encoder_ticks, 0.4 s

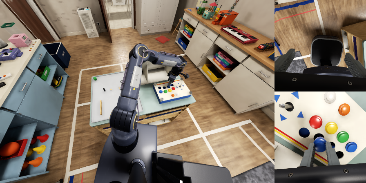R joints 99 45 -54 75 55 70 49, -249 -615 113, 0 0 -100, 45 89 0, 23. L joints -23 17 2 86 -19 86 28, 424 131 377, 0 0 -100, 0 -100 0, 110. Torso joints 473. Base. Head -83 57. Camera -22 -72 754, 7 -55 -83, -99 -12 0
3178,2563,1428,2896,2675,2840,2604,23,1786,2237,2069,3030,1836,3028,2362,110,473,0,0,2048,1102,2691

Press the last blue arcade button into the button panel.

3181,2564,1429,2892,2676,2840,2604,0,1785,2237,2069,3030,1836,3028,2363,110,473,0,0,2048,1104,2691
